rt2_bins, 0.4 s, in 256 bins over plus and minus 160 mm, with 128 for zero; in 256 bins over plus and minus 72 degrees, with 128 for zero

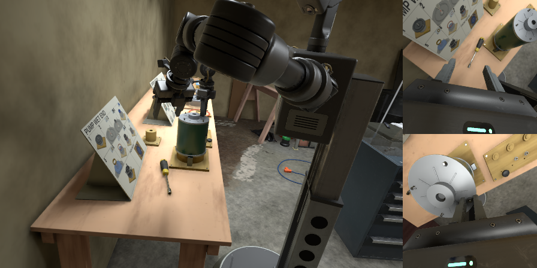R 451 -88 216, 0 0 -100, -2 -100 0, 18. L 476 284 318, 35 -35 -87, -71 -71 0, 65. Base. Camera 179 981 575, 23 -89 -39, -95 -29 10

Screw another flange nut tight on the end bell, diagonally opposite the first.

0 131 117 153 128 128 136 214 128 128 128 128 128 128 105 128 128 128
